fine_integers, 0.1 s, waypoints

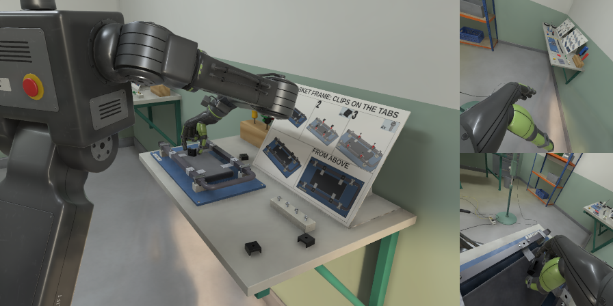R 431 -102 54, -24 8 -97, 20 98 4, 28, tips 15 17 125, 15 76 125, 7 44 74, -10 40 66, -21 39 60. L 333 481 368, 57 -51 -65, -45 -85 27, 96, tips 15 12 123, 21 -106 124, 4 -106 125, -13 -107 122, -28 -104 102. Base. Camera -515 -598 467, 87 33 -37, 36 -93 0
43058,-10150,5447,-2769,-28773,-872,2763,1481,1737,12455,1486,7608,12525,662,4393,7383,-958,4047,6569,-2085,3935,5952,33265,48123,36756,24713,-4580,10016,9600,1503,1196,12309,2111,-10564,12424,399,-10617,12530,-1256,-10691,12154,-2816,-10436,10223,0,0,0

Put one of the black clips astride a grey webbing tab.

42920,-10079,5391,-3240,-31508,-203,2665,1447,1737,12455,1488,7616,12524,662,4369,7343,-962,4017,6491,-2064,3945,5956,33312,48127,36753,24720,-4589,10032,9600,1501,1195,12310,2111,-10563,12425,399,-10616,12531,-1257,-10692,12153,-2816,-10435,10223,17,12,6
